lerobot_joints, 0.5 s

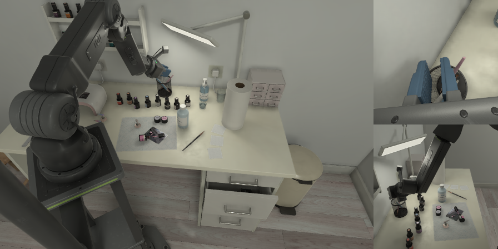R joints -52 70 83 -118 36 162, 447 449 122, 78 16 -60, 8 -98 -16, 17. Camera 74 -412 704, 35 62 -71, 87 -49 0
{"j1.pos": -51.6, "j2.pos": 70.5, "j3.pos": 83.0, "j4.pos": -118.3, "j5.pos": 35.9, "j6.pos": 162.1, "grip.pos": 18}

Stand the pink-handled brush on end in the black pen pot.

{"j1.pos": -50.8, "j2.pos": 58.1, "j3.pos": 99.0, "j4.pos": -123.5, "j5.pos": 37.5, "j6.pos": 167.7, "grip.pos": 53}
